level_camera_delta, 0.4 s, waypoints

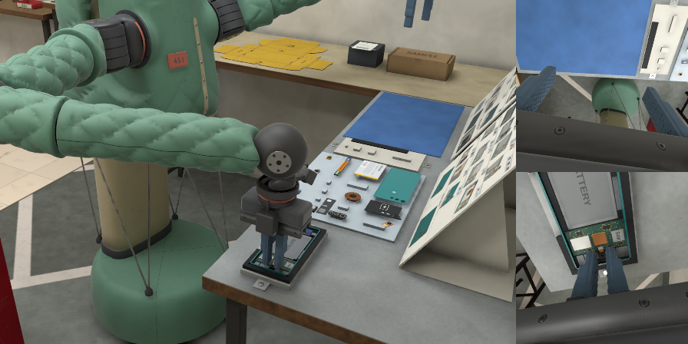R 45 565 757, 0 100 0, 89 1 -45, 12. L 433 283 1445, 0 100 0, -60 0 -80, 110. Camera 600, 2 46 89, 100 -3 0

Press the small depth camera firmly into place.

R500502500500500499488 L500500500
